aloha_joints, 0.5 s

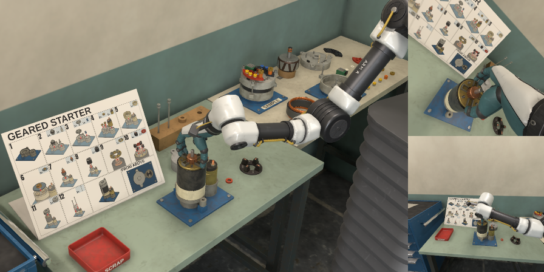R joints 31 3 73 -33 -92 70, 538 -351 170, 0 0 -100, 25 -97 0, 63, tips 15 8 124, 23 88 125, 6 85 125, -10 43 56, -22 42 51. Torso joints 449. Base. Camera 1197 760 1107, -44 -71 -56, -86 50 5
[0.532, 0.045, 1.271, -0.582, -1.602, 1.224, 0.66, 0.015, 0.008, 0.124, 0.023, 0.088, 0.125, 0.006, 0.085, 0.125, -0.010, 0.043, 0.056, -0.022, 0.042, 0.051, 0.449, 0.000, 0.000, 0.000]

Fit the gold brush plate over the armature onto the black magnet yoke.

[0.532, 0.045, 1.271, -0.582, -1.601, 1.224, 0.82, 0.016, -0.002, 0.124, 0.023, 0.097, 0.125, 0.006, 0.095, 0.125, -0.010, 0.042, 0.058, -0.022, 0.040, 0.054, 0.449, 0.000, 0.000, 0.000]
